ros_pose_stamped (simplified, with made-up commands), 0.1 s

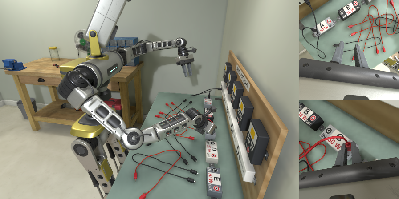R 599 48 901, 47 56 -69, 76 -64 0, 12. L 452 390 1083, 31 -31 -90, -72 -70 0, 27. Base. Camera 491 -785 1474, -22 87 -44, 97 24 -3
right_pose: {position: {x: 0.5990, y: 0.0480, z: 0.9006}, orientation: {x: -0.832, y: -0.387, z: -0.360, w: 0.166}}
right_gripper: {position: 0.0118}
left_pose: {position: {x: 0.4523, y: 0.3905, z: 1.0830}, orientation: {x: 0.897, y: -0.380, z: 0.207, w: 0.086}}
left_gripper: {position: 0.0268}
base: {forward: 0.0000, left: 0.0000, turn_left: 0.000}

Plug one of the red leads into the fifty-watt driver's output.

right_pose: {position: {x: 0.5985, y: 0.0480, z: 0.8986}, orientation: {x: -0.833, y: -0.387, z: -0.359, w: 0.167}}
right_gripper: {position: 0.0079}
left_pose: {position: {x: 0.4522, y: 0.3904, z: 1.0826}, orientation: {x: 0.897, y: -0.380, z: 0.207, w: 0.086}}
base: {forward: 0.0001, left: 0.0000, turn_left: 0.000}
